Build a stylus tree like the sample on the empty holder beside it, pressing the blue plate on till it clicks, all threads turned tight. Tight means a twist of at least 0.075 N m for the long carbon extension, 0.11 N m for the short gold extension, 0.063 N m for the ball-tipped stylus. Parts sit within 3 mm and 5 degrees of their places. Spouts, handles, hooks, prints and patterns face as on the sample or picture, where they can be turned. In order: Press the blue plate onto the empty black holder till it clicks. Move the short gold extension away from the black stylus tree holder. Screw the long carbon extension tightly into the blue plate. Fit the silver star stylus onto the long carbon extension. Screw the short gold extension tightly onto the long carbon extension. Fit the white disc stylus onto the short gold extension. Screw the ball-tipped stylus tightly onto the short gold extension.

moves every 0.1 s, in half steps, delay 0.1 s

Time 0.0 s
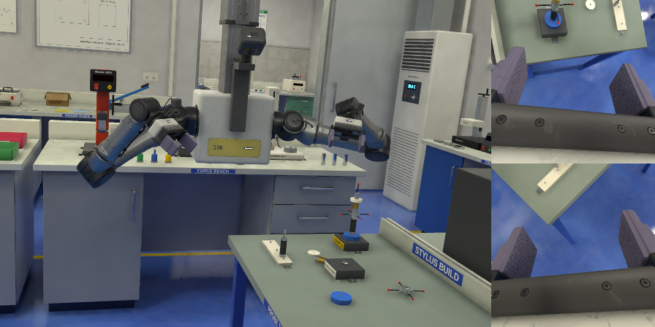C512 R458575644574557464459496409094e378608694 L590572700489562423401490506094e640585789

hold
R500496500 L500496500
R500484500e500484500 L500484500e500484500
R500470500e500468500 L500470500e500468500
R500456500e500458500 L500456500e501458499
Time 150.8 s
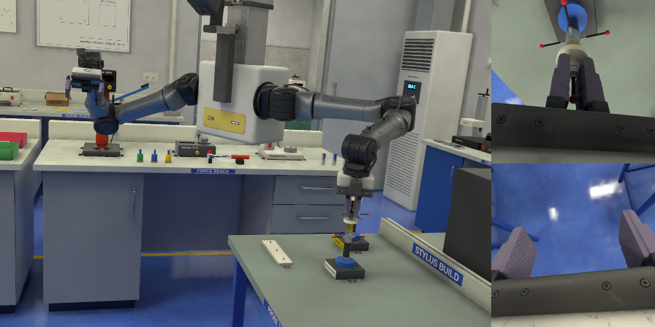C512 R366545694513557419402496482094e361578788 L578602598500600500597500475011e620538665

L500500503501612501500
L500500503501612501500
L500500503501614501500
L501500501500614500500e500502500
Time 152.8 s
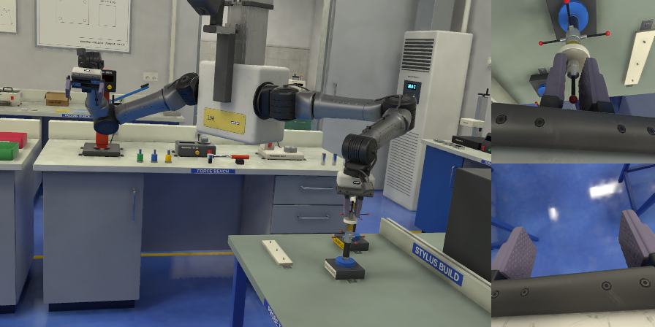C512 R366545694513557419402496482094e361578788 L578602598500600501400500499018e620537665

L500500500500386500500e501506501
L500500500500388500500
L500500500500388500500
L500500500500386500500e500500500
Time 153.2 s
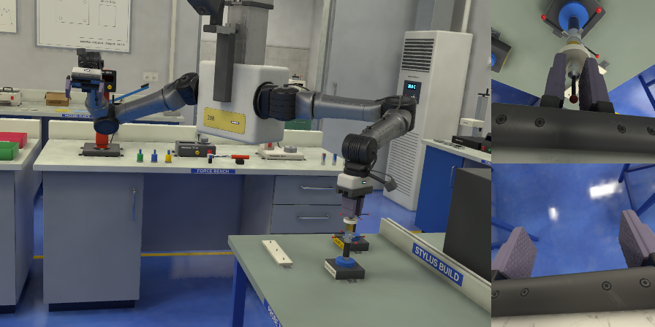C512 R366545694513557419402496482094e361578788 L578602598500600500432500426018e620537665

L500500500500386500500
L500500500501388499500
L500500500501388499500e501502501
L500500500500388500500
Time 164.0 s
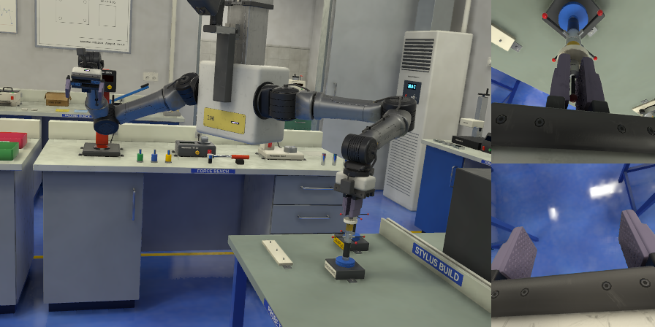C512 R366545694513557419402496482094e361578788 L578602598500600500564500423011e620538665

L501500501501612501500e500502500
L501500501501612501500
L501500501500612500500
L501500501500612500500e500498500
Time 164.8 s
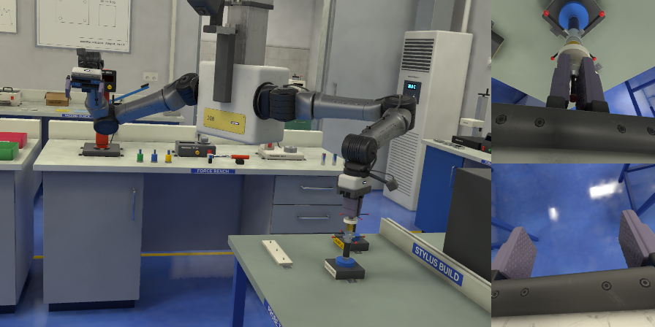C512 R366545694513557419402496482094e361578788 L578602598500600501434500425011e620537665

hold
L501500501500508500500
L500500500500544500500e501506501
L500500500500586500500
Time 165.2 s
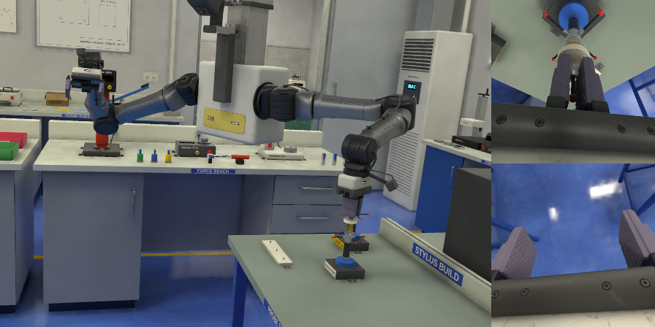C512 R366545694513557419402496482094e361578788 L578602598500600500429500429011e620537665

L500500500501608501500
L501500501501612501500e500500500
L500500500500612500500
L500500500500606500510
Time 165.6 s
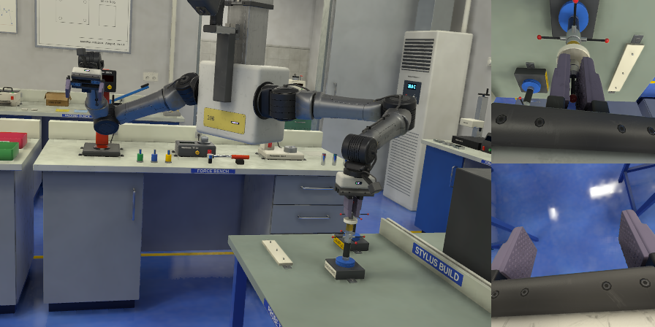C512 R366545694513557419402496482094e361578788 L578602598500600501400500499011e620537665

L500500500501570501507
L500500500501522501500
L499500501500460500500e501508501
L499500501500414500500
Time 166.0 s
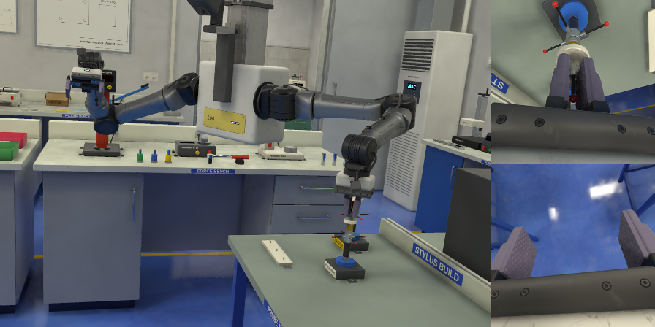C512 R366545694513557419402496482094e361578788 L578602598500600501406500534016e620536664

L500500500500392500500
L501500499500388500500e500504500
L500498500499386499500
L500500500499386499500
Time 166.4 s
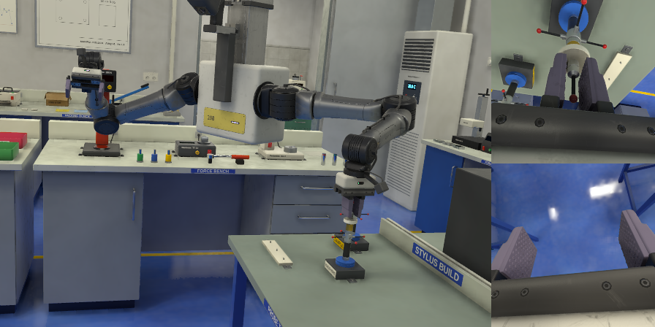C512 R366545694513557419402496482094e361578788 L578602598500600501409500459018e620537665

L500500500500388500500e500502500
L500500500500388500500
L500500500500388500500
L500500500500386500500e501504501
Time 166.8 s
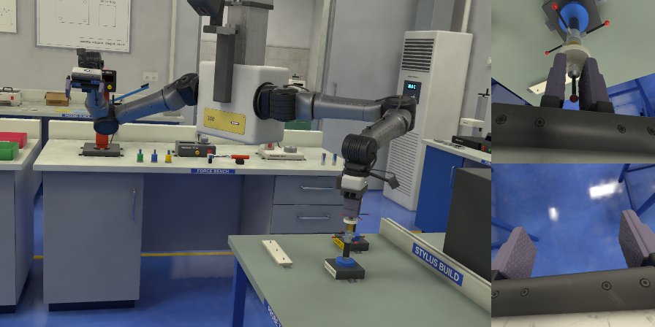C512 R366545694513557419402496482094e361578788 L578602598500600500458500409018e620537665

L500500500501386499500
L500500500501388499500
L500500500500388500500e500500500
L500500500500388500500
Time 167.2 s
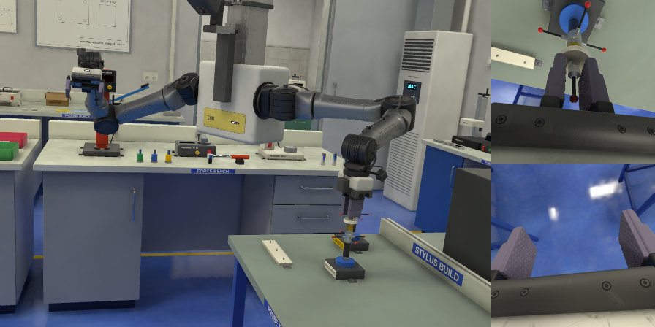C512 R366545694513557419402496482094e361578788 L578602598500600501547501412018e620537665

L500500500500386500500e500502500
L500500500500386500500
L500500500500388500500e500502500
L500500500501388499500
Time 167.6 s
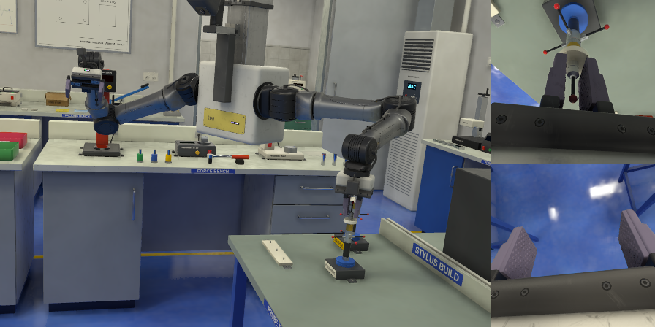C512 R366545694513557419402496482094e361578788 L578602598500600501597500475018e620537665

L500500500501388499500e501504501
L500500500499388499500
L500500500499388499500e501504501
L500500500500386500500
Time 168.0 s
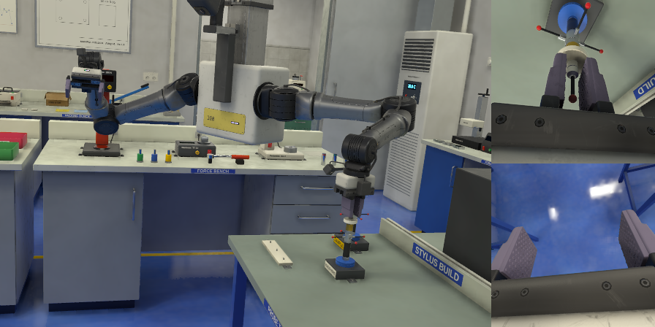C512 R366545694513557419402496482094e361578788 L578602598500600500585500553018e620538665

L500500500500386500500
L500500500500388500500e500504500
L500500500500388500500
L500500500500388500500e500506500
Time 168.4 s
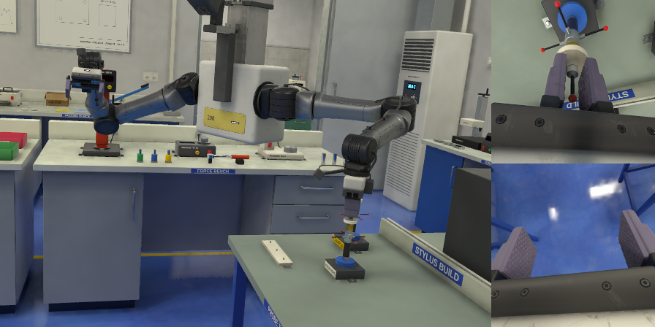C512 R366545694513557419402496482094e361578788 L578602598500600501519500598018e620538665

L500500500501388499500
L500500500500394500482
L500500500500430500500
L500500500500478500500e501506501
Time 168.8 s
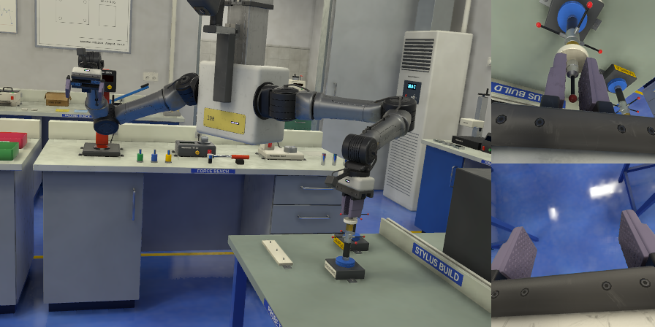C512 R366545694513557419402496482094e361578788 L578602598500600501445499584018e620538665

L500500500500538500500
L500500500500586500500
L500500500500608500500e501500501
L499500501500612500500
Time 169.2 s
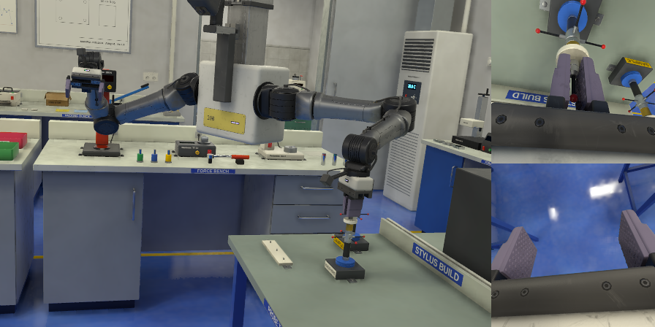C512 R366545694513557419402496482094e361578788 L578602598500600501478499598011e620538665

L499500501499612501500
L499500501500614500500e501502501
L499500501501614501500
L499500501501612501500
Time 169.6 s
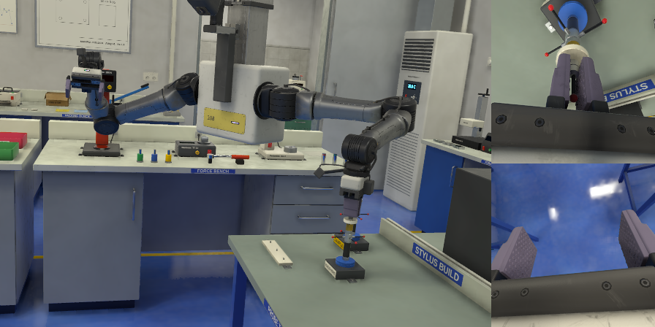C512 R366545694513557419402496482094e361578788 L578602598500600500547500588011e620538665

L500500503501612501500
L500500503501606501500e500500500
L500500503501568501500
hold
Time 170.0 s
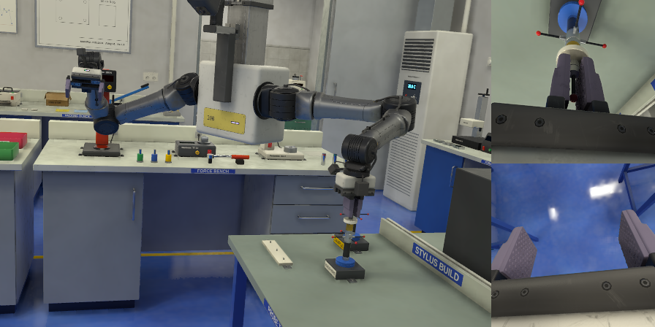C512 R366545694513557419402496482094e361578788 L578602598500600500596500527011e620537665

hold
L500498503500500500500
hold
hold
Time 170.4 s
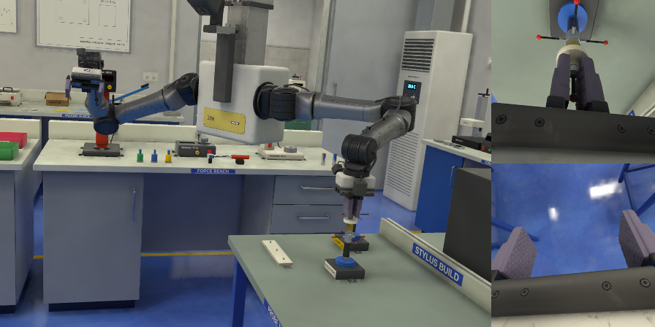C512 R366545694513557419402496482094e361578788 L578602598500600500599500516011e620538665

L500498503501544501500
L500498503501590501500e500500500
L500498503501610501500
L500498503501612501500e500500500
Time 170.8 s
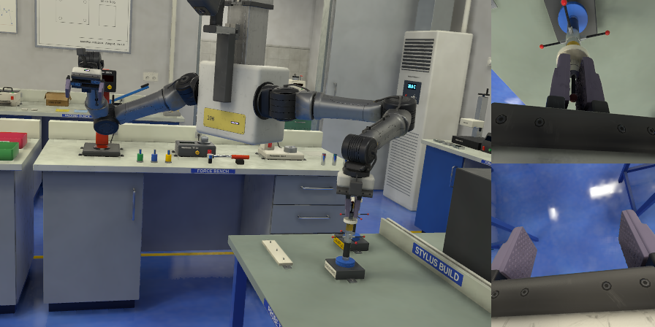C512 R366545694513557419402496482094e361578788 L578602598500600500597500475011e620537665

L500498503501612501500
L500498503500612500500e500504500
L501498501500612500500
L501498501501612501500
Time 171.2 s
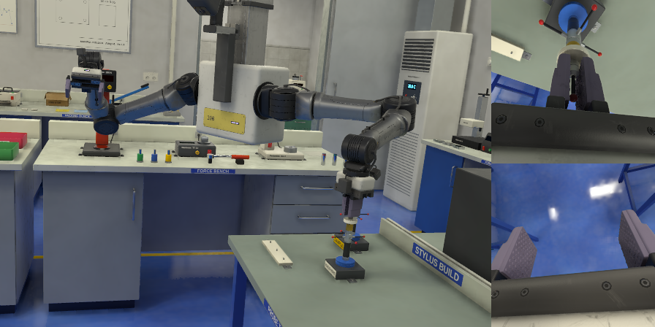C512 R366545694513557419402496482094e361578788 L578602598500600500548500412011e620537665

L501498501501612501500e500498500
L501498501501612501500
L501498501500614500500
L501498501500612500500e500502500
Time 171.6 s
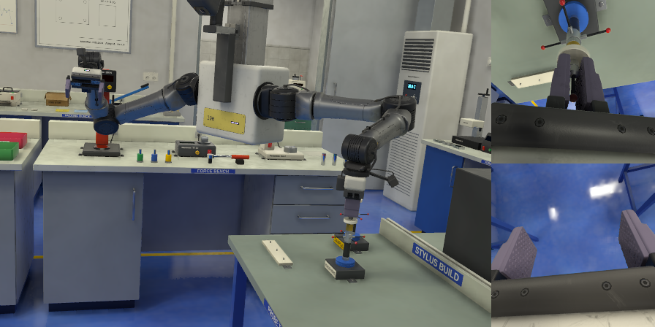C512 R366545694513557419402496482094e361578788 L578602598500600500469500405011e620537665

L501498501501612501500
L501498501501612501500
L501498501500614500500e500500500
L500498500500610500500
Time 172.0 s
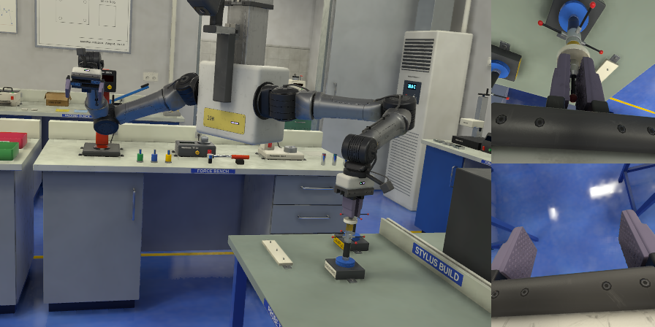C512 R366545694513557419402496482094e361578788 L578602598500600501414500449011e620537665

L500498500500596500500
L501498499500576500500
L500498500500550500500e500502500
L500500500500530500500
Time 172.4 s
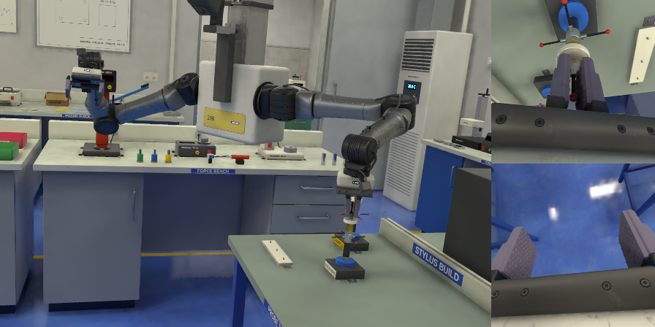C512 R366545694513557419402496482094e361578788 L578602598500600501402500519011e620536665

hold
hold
L500500500500502500500
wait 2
L500500500500500500510
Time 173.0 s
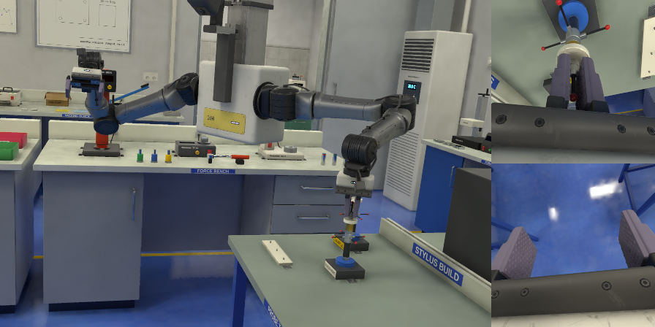C512 R366545694513557419402496482094e361578788 L578602598500600500404500528011e620537665

hold
hold
hold
hold
hold
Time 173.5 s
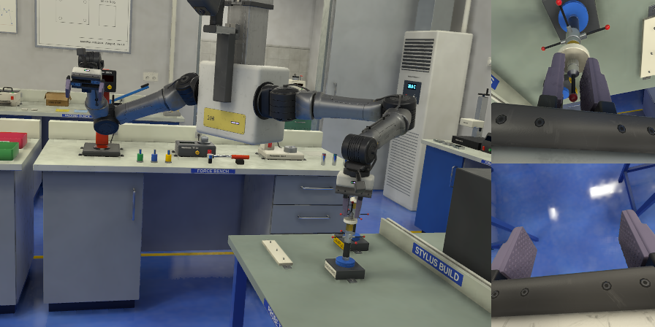C512 R366545694513557419402496482094e361578788 L578602598500600500404500528021e620537665

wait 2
L500492500
L500480500
L500462500497498500500
L499448501492492500500
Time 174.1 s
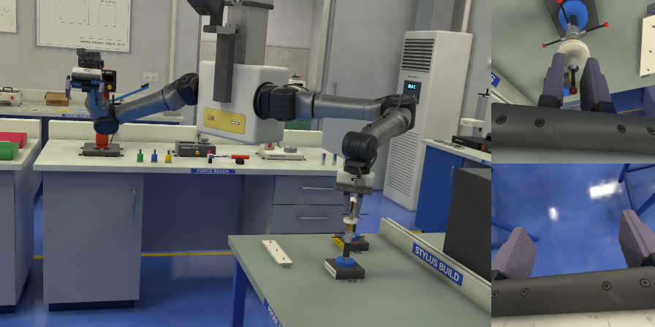C512 R366545694513557419402496482094e361578788 L578600598500600500404500528021e620536665

L496442507484486499500e513500533
L493444516479480499500e514504540
L487452527476478499500
L484458533476476496500
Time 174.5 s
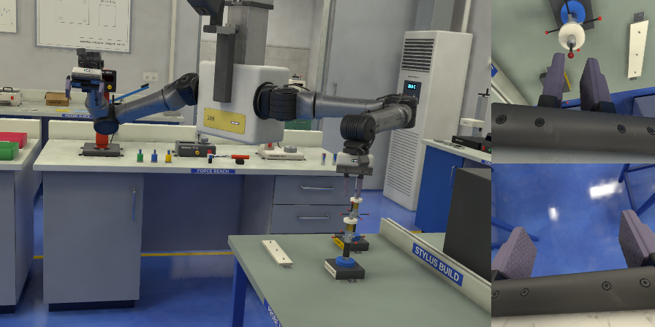C512 R366545694513557419402496482094e361578788 L577589600501600490402503519021e623536671

L483464537476476496500
L483466540477476494500
L483470542477476494500
L483476540479478493500e506504525
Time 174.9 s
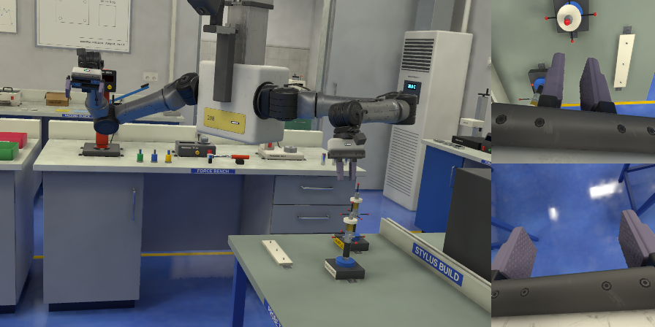C512 R366545694513557419402496482094e361578788 L573580608509595471400508498021e625535680

L487484530486484494500
L493490518492490497500
L497496508496496499500
hold
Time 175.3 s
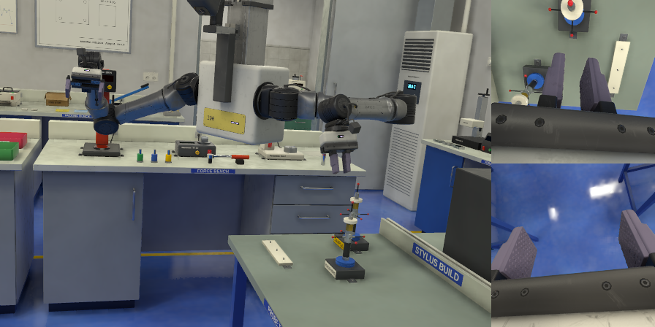C512 R366545694513557419402496482094e361578788 L571577614515592463402511486021e626535684

hold
hold
hold
hold
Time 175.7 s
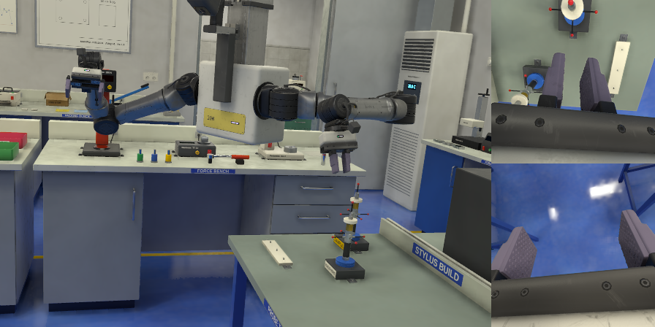C512 R366545694513557419402496482094e361578788 L571577614515592463402511486021e626535684

hold
hold
hold
hold
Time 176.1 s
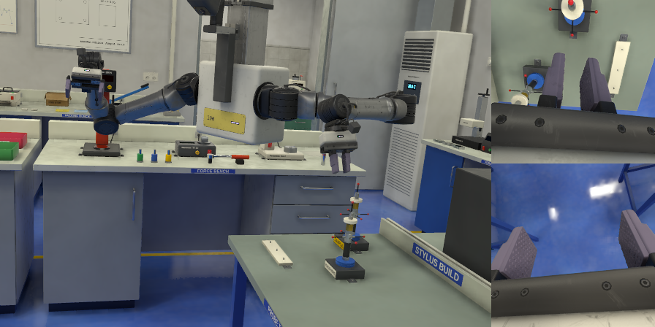C512 R366545694513557419402496482094e361578788 L571577614515592463402511486021e626535684

done
